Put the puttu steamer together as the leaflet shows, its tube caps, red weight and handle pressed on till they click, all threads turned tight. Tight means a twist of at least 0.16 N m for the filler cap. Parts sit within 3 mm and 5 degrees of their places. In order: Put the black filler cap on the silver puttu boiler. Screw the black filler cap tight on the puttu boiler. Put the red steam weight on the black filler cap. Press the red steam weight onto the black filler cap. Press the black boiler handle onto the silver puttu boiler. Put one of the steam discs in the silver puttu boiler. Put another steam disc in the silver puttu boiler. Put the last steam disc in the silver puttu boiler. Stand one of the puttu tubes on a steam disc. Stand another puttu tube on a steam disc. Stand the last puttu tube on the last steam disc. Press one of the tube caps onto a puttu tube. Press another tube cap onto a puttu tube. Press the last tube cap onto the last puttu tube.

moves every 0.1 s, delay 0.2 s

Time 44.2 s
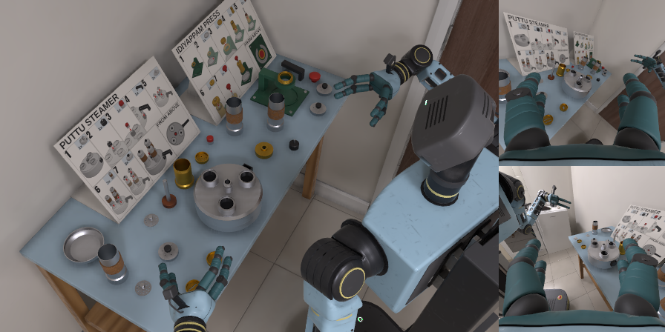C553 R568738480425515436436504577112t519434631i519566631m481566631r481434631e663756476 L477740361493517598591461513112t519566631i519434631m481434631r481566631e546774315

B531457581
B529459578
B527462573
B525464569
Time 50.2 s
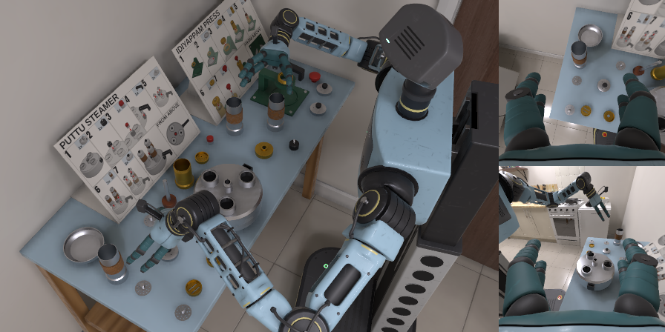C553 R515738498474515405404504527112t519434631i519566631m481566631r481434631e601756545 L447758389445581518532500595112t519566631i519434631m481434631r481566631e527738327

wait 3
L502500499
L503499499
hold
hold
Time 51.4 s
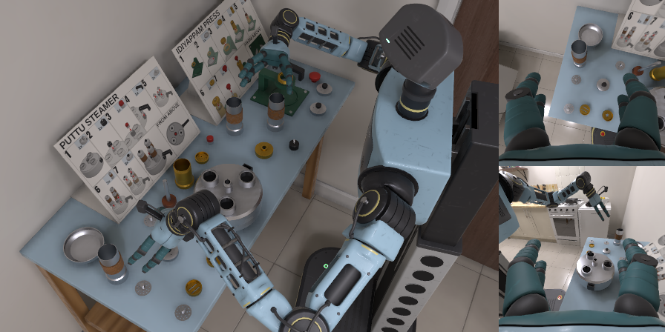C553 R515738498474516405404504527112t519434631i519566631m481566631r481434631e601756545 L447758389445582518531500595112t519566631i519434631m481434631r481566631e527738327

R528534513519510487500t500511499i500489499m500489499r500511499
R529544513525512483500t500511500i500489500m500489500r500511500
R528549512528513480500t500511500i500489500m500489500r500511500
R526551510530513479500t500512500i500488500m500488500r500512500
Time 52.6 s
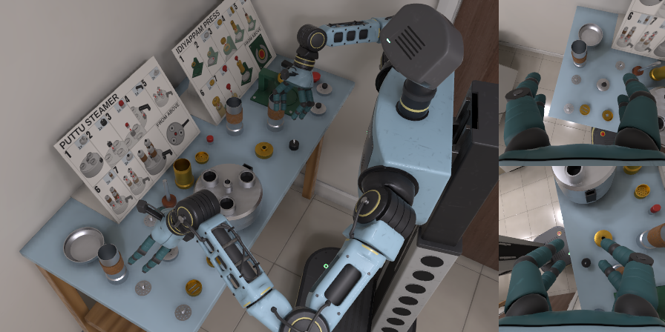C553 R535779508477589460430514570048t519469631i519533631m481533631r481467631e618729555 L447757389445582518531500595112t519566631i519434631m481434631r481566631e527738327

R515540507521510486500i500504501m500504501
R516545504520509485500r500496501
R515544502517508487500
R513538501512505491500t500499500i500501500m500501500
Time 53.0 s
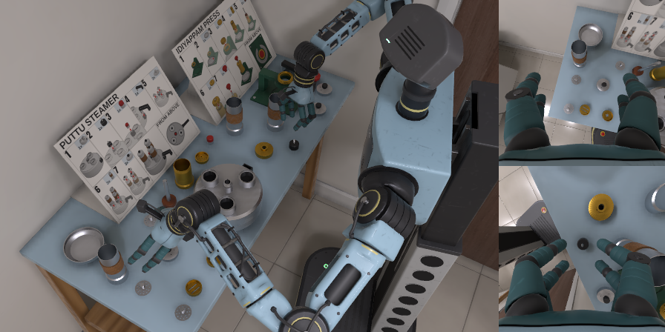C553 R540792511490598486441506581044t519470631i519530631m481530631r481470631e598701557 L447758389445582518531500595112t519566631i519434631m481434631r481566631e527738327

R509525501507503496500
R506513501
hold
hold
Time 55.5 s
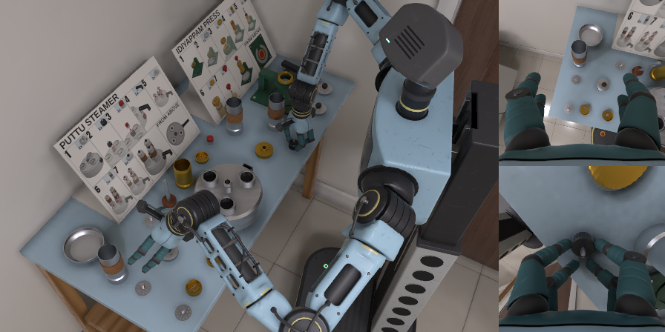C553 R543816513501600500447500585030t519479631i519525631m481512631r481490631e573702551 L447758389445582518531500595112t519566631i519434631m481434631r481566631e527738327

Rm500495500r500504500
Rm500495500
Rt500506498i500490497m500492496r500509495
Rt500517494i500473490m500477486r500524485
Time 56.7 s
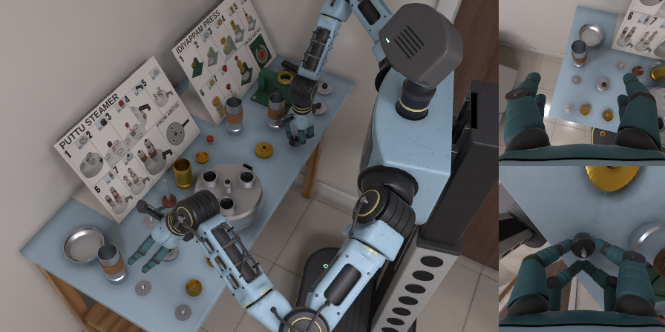C553 R543808513500600500447500585024t519482629i519522631m481505630r481496630e578698552 L447758389445582518531500595112t519566631i519434631m481434631r481566631e527738327

R504434501
R505432502
R506432502e548486500
R506432502
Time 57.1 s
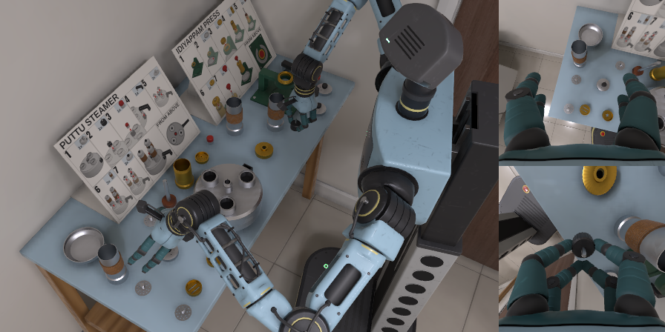C553 R544789513500600500447500585024t519482629i519522631m481505630r481496630e593691554 L447758389445582518531500595112t519566631i519434631m481434631r481566631e527738327

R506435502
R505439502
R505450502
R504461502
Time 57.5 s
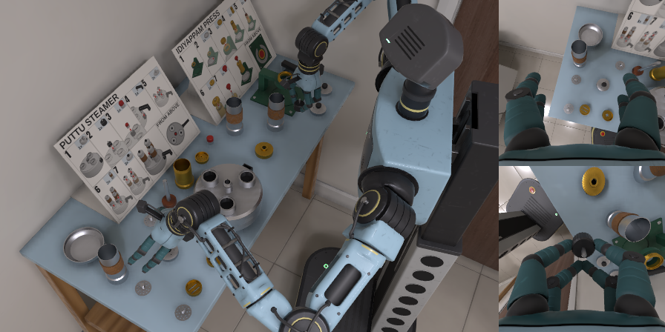C553 R545768514499600500447500585024t519482629i519522631m481505630r481496630e606689553 L447758389445582518531500595112t519566631i519434631m481434631r481566631e527738327

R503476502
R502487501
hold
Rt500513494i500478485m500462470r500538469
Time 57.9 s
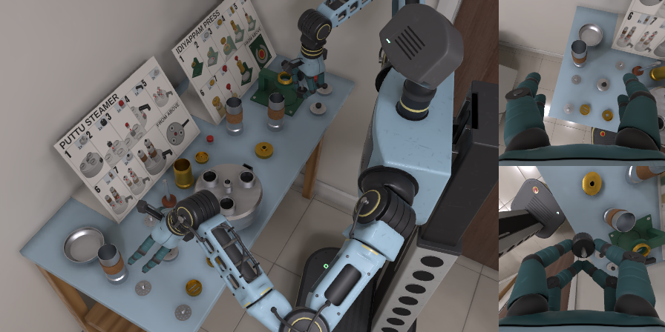C553 R546759514500600500447500585000t519494624i519504624m481505630r481496630e610688553 L447758389445582518531500595112t519566631i519434631m481434631r481566631e527738327

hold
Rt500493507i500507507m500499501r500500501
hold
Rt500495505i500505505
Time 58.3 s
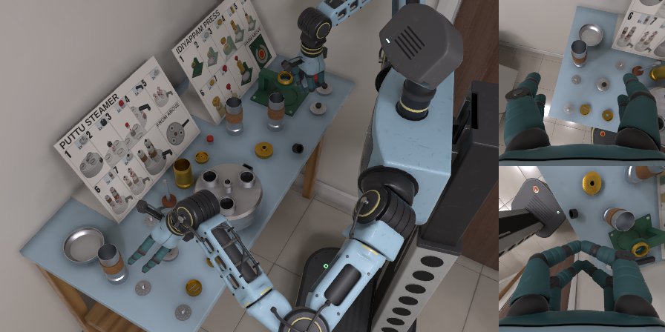C553 R546758514501600500447500585000t519494626i519505626m481506631r481495631e610688552 L447758389445582518531500595112t519566631i519434631m481434631r481566631e527738327

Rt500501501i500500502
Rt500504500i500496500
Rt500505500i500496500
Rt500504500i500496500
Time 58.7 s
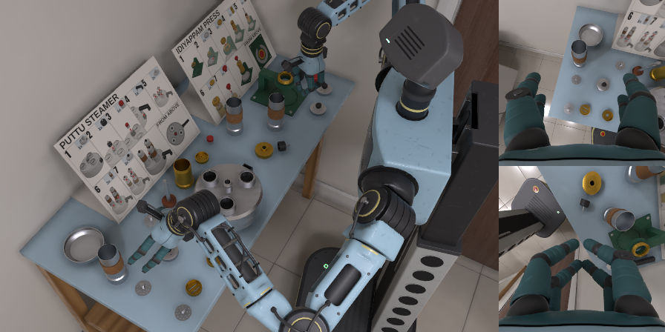C553 R546758514501600500447500585002t519491631i519509631m481507632r481493632e610688552 L447758389445582518531500595112t519566631i519434631m481434631r481566631e527738327

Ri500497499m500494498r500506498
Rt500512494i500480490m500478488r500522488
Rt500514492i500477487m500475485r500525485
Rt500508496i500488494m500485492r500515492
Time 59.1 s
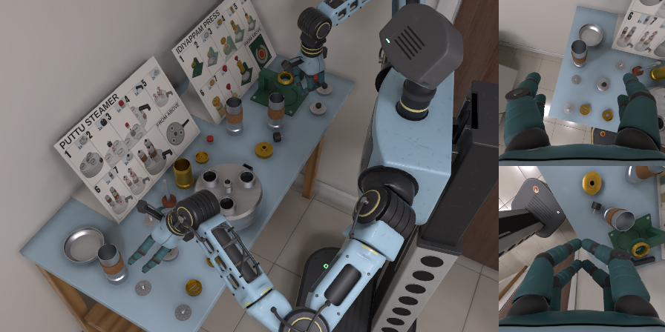C553 R546758514501600500447500585000t519494631i519506631m481506632r481494632e610688552 L447758389445582518531500595112t519566631i519434631m481434631r481566631e527738327

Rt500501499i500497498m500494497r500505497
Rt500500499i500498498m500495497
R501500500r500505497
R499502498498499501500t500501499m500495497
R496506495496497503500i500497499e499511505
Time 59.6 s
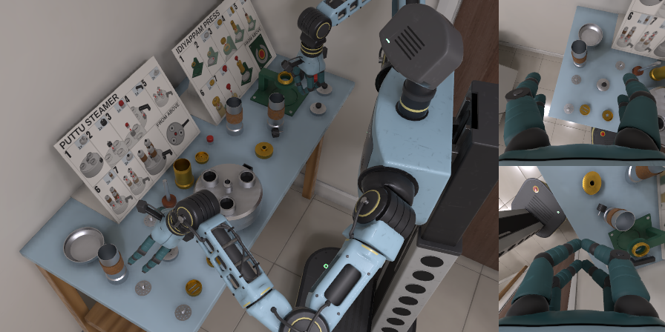C553 R546758514501600500447500585000t519493630i519506630m481506631r481494631e610688552 L447758389445582518531500595112t519566631i519434631m481434631r481566631e527738327

R491511490492494506500e499521508
R487517485488492509500m500495498r500505498e500533511
R482522481485490512500e501546513
R478525477482490515500e504558513
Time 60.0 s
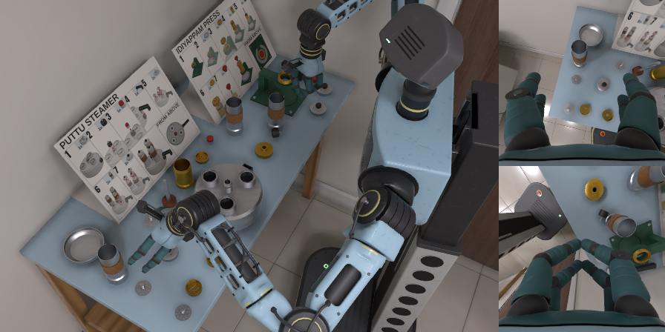C553 R543761512496600493443503582000t519492630i519506630m481506631r481494631e610693554 L447758389445582518531500595112t519566631i519434631m481434631r481566631e527738327

R475527473479490519500r500504498
R474528471477492522500t500502500m500496498e516577504
R473527471477494526500e524586495
R473527473478498529500e532590484
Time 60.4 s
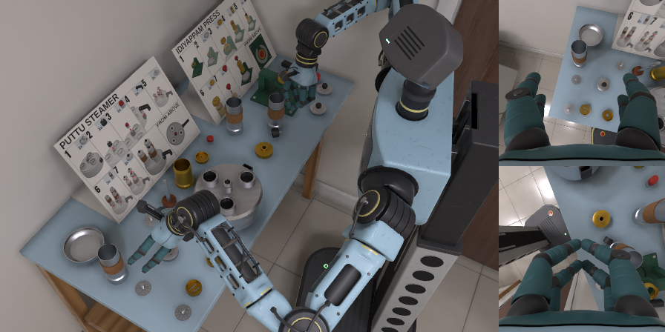C553 R535769504481594472433509574000t519492630i519506630m481506631r481494631e612711558 L447758389445582518531500595112t519566631i519434631m481434631r481566631e527738327

R474526478480503531500t500502499e539591470
R477525485483508531500e546587457
R482525494487513531500e552579443
R488527504492517529500r500504498e556568431
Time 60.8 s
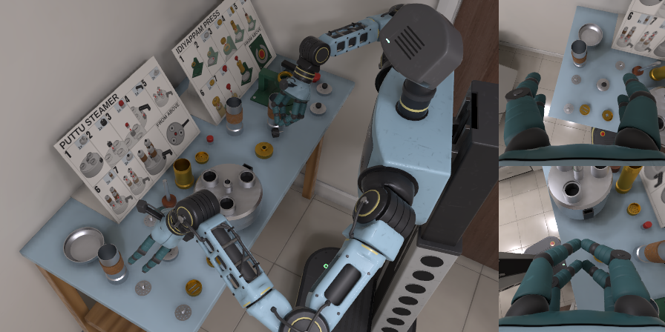C553 R526777496455575452431504572000t519493630i519506630m481506631r481494631e622738551 L447758389445582518531500595112t519566631i519434631m481434631r481566631e527738327

R495529514497522526500e558555420
R504531522502525522500e556541413
R513533528506527518500e552527408
R522533531510527513500e546515407
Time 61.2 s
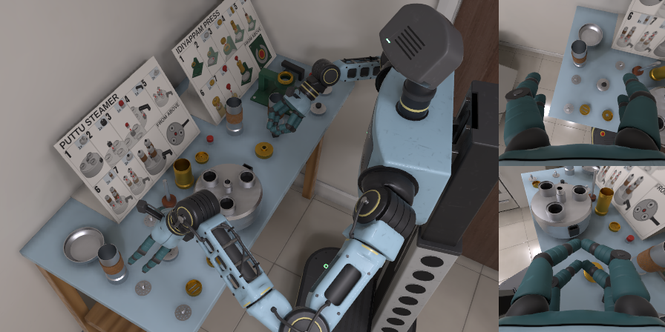C553 R522785499427555460447491584000t519493630i519506630m481506631r481494631e639757529 L447758389445582518531500595112t519566631i519434631m481434631r481566631e527738327

R529533532513527508500i500496499e539504409
R534532530515525503500e531496414
R536529528515523500500e523490422
R536525524515519498500e516487431
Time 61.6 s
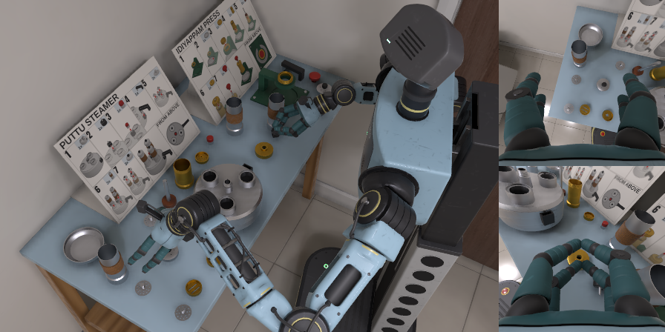C553 R529795509413548488474476593000t519493630i519506631m481506631r481494631e652760502 L447758389445582518531500595112t519566631i519434631m481434631r481566631e527738327

R533520519513516497500
R528516515511512496500m500497498r500503498
R521511510507509497500
R513506506504505498500
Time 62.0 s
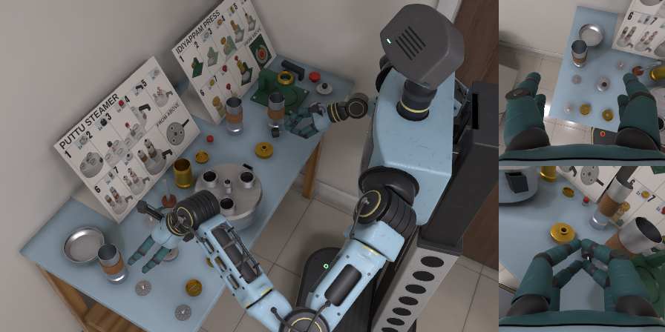C553 R539802516414551511490463592000t519492630i519506631m481506631r481494631e656756484 L447758389445582518531500595112t519566631i519434631m481434631r481566631e527738327

Ri500497498
R503501502501501499500
hold
hold
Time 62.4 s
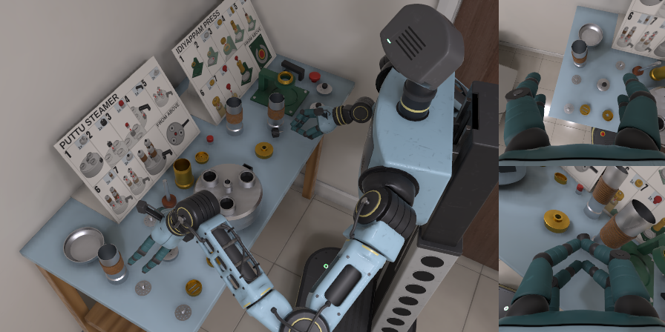C553 R542804517416552516493460591000t519493630i519506630m481507630r481493630e656755480 L447758389445582518531500595112t519566631i519434631m481434631r481566631e527738327

hold
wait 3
R502499500
hold
hold
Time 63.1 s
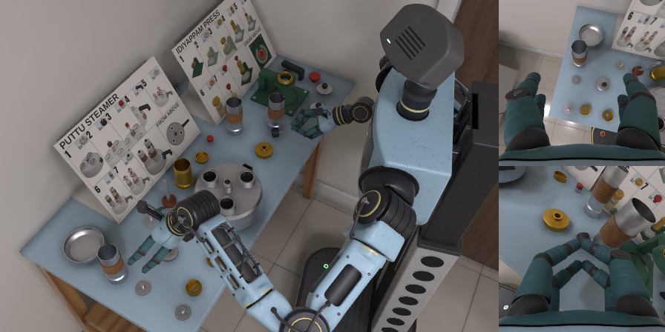C553 R542804517416552517493460591000t519493630i519506630m481507630r481493630e656755479 L447758389445582518531500595112t519566631i519434631m481434631r481566631e527738327

hold
R500501501
R494504502500501501500t500501500i500498499m500498499r500502499
R488509504499501503500t500497500i500503500m500504500r500496500
R482512506499502504500t500493501i500508501m500510501r500490501
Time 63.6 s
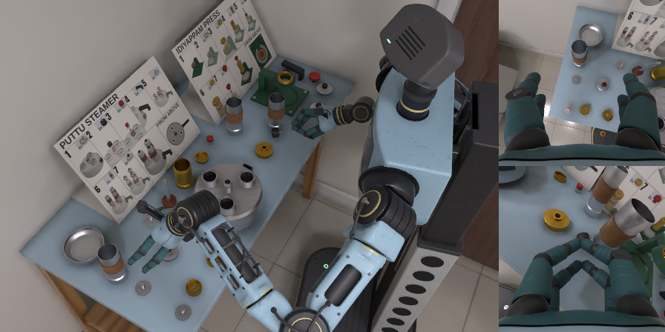C553 R543804517416552517493460591000t519493630i519506630m481507630r481493630e656755479 L447758389445582518531500595112t519566631i519434631m481434631r481566631e527738327

R479515507498502505500t500493501i500509501m500511501r500489501
R479515507499502505500m500508501r500492501
R481513506499502504500t500498500r500497500
R487509504i500501500m500501500
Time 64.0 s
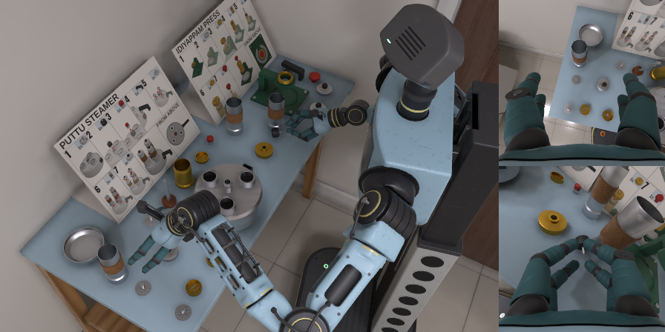C553 R537808519414549518497461592010t519486631i519513631m481515631r481485631e651762481 L447758389445582518531500595112t519566631i519434631m481434631r481566631e527738327

R493505502m500499500r500501500
hold
Rr500501500
Rm500499500r500501500
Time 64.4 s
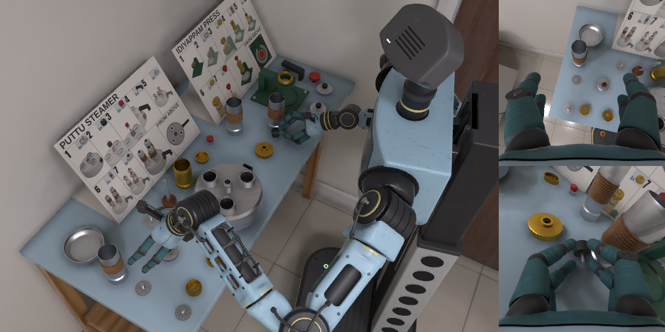C553 R532810520413546519499461592014t519485631i519515631m481517631r481483631e648765481 L447758389445582518531500595112t519566631i519434631m481434631r481566631e527738327

Rm500499500
Rr500501500
R500500501m500499500r500501500
R499501502m500499500
R497502503
R496503503
R496503502
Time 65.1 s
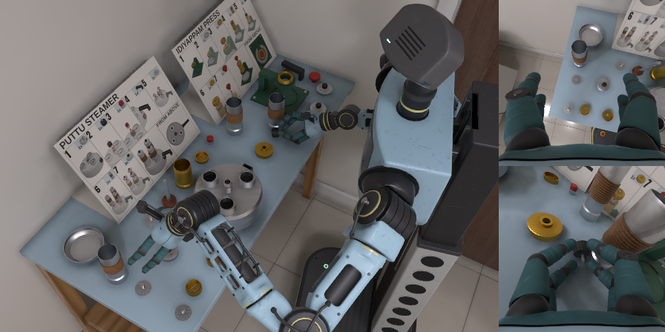C553 R532811521413547519499461592014t519485631i519515631m481515631r481485631e647765482 L447758389445582518531500595112t519566631i519434631m481434631r481566631e527738327

R496503501
R496502500
R497502500
hold
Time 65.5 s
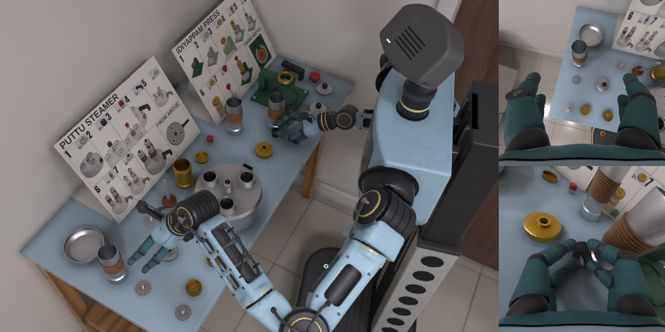C553 R530812521413546519499461592014t519485631i519515631m481515631r481485631e646767482 L447758389445582518531500595112t519566631i519434631m481434631r481566631e527738327

R500501500
hold
Rt500505500i500495500m500495500r500505500
hold
Rt500505500i500495500m500495500r500505500
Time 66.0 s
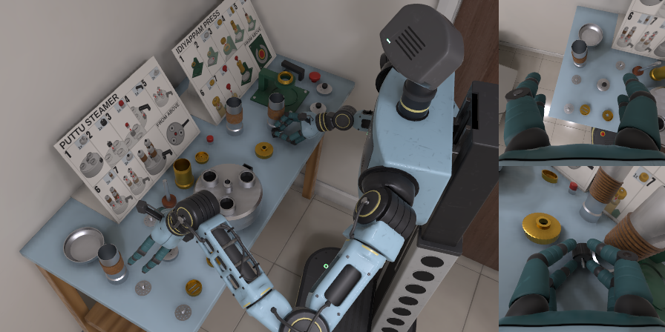C553 R530812521413546519499461592014t519485631i519515631m481515631r481485631e645767482 L447758389445582518531500595112t519566631i519434631m481434631r481566631e527738327

Rt500505500i500495500m500500499r500500499
Rt500505500i500495500m500500499r500500499
Rt500505500i500495500
Rt500502498i500495497m500493498r500509497
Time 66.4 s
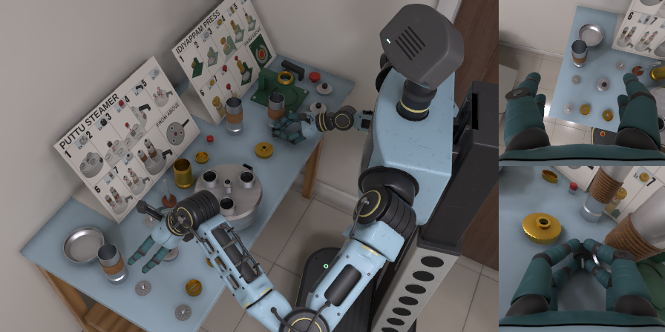C553 R530812521413547519499461592001t519492631i519509631m481512631r481486632e645767482 L447758389445582518531500595112t519566631i519434631m481434631r481566631e527738327

R501499500t500507495i500488493m500485494r500517493
Rt500501498i500497497m500494498r500508497
Rt500502499i500497498m500496499r500505499
R501499501t500502500i500497499
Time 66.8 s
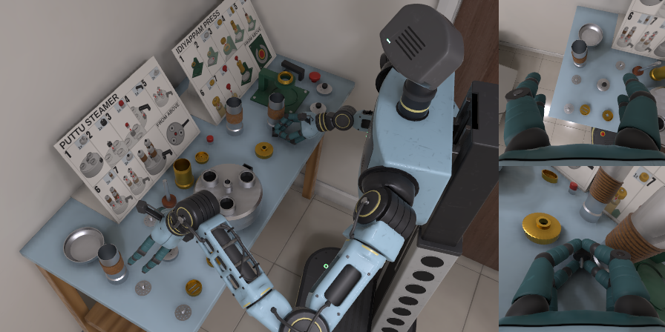C553 R530812521413546519499461592000t519494630i519506630m481508630r481491630e645767482 L447758389445582518531500595112t519566631i519434631m481434631r481566631e527738327

hold
hold
hold
R503495496
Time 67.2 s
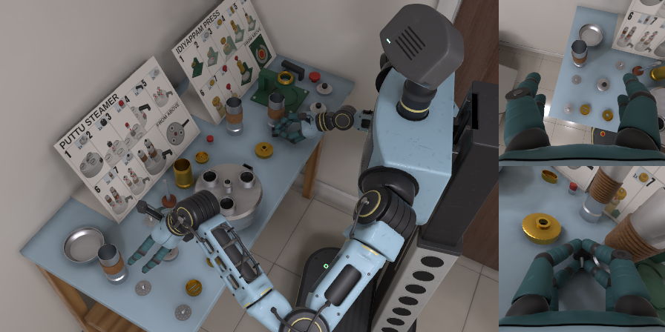C553 R530812521413547519499461592000t519494631i519507630m481509631r481491631e645767482 L447758389445582518531500595112t519566631i519434631m481434631r481566631e527738327

R505491492501499499500
R506489490506494494500
R505490491512488488500
R505491492519482483500
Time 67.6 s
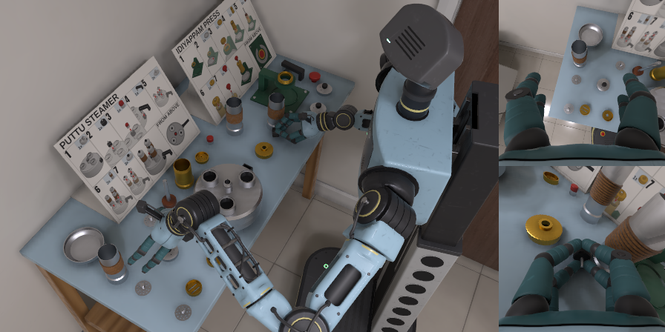C553 R530810519414548518497460592000t519494631i519507630m481509631r481491631e646766480 L447758389445582518531500595112t519566631i519434631m481434631r481566631e527738327

R504493493522478479500
R504493493524476477500
R504494494525476476500
R504495494526476476500
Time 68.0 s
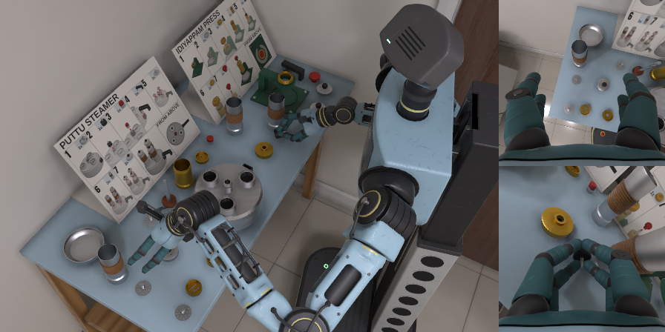C553 R532808516422561512469445578000t519494631i519507630m481509631r481491631e646767484 L447758389445582518531500595112t519566631i519434631m481434631r481566631e527738327

R504495493526476476500
R504496493526475476500
R504497493525475476500
R504498493525475476500
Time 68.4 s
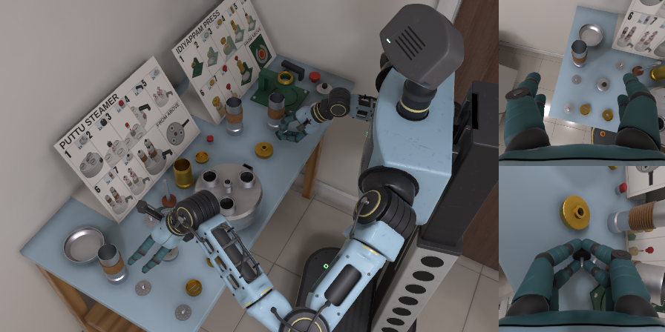C553 R533807514437576513437440549000t519494631i519507631m481509631r481491631e643770494 L447758389445582518531500595112t519566631i519434631m481434631r481566631e527738327

R504499493525476475500
R504500492526476475500
R504501492526476475500
R504503492525475475500
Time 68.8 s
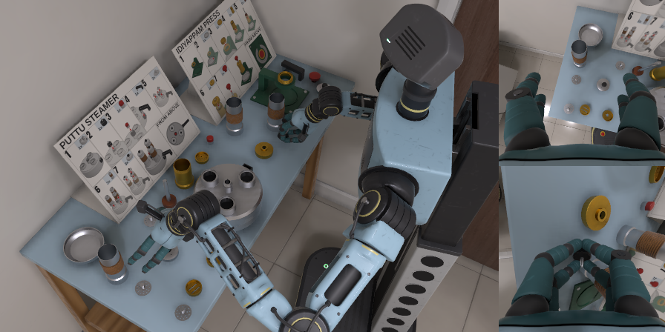C553 R534807512454586521414451514000t519494631i519507631m481509631r481491631e634773505 L447758389445582518531500595112t519566631i519434631m481434631r481566631e527738327

R504504493525475475500
R504506493524476476500
R503508494523478478500
R502509496519482482500t500501499
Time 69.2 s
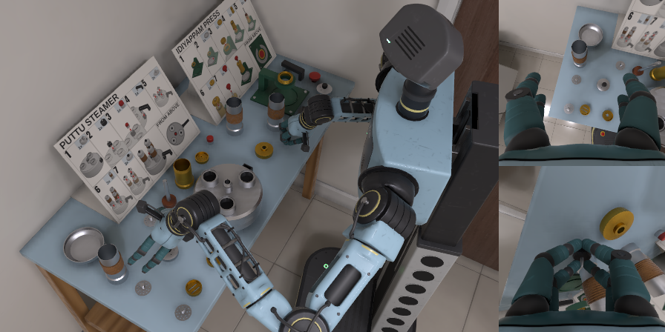C553 R535808510470589535405476479000t519494631i519507631m481509631r481491631e623776513 L447758389445582518531500595112t519566631i519434631m481434631r481566631e527738327

R502509497514487486500
R502507498508492491500
Rt500502499
R501502500
